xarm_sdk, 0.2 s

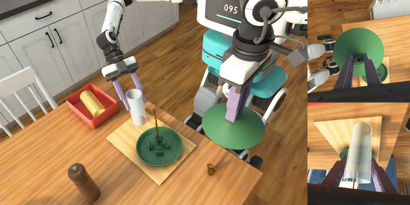R 479 -140 864, 15 69 -70, -98 21 0, 58. L 427 218 1041, 0 0 -100, 100 8 0, 24. Base. Camera 787 379 1450, -43 -57 -70, -74 67 -9
right.set_servo_cartesian([478.8, -140.3, 864.2, 179.9, 45.2, -102.4])
right.set_gripper_position(386)
left.set_servo_cartesian([427.3, 218.0, 1041.0, 179.9, -0.1, 94.7])
left.set_gripper_position(157)
base.move(0.0, 0.0, 0.0)

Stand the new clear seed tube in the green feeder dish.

right.set_servo_cartesian([478.8, -140.3, 874.2, 180.0, 45.2, -102.4])
right.set_gripper_position(320)
left.set_servo_cartesian([427.1, 218.0, 1042.0, 179.9, -0.1, 94.7])
left.set_gripper_position(9)
base.move(-0.1, 0.0, 0.0)
